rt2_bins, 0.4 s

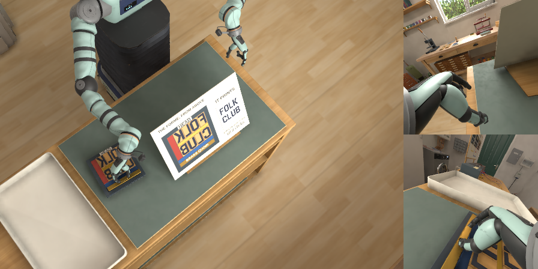R 676 -511 61, 40 -4 -91, -11 -99 0, 16, tips 13 20 104, 13 59 105, 5 38 53. L 576 171 151, 14 -40 -91, -94 -34 0, 41, tips 12 -3 104, 12 -77 105, 5 -36 62. Base. Camera 1149 -613 1814, -23 25 -94, 64 77 6

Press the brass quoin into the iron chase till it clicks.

0 126 128 126 131 125 130 252 128 128 128 129 128 129 128 128 128 128 128 128 128 128 128 124 128 128 128 128 128 128 128 128 128 128 128 128
